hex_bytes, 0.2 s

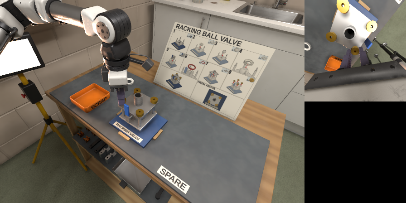R -84 357 389, 0 100 0, 14 0 -99, 23. Camera 504, 3 69 73, 100 -5 0

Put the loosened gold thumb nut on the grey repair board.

8008017F47FB7FE7F8D4F
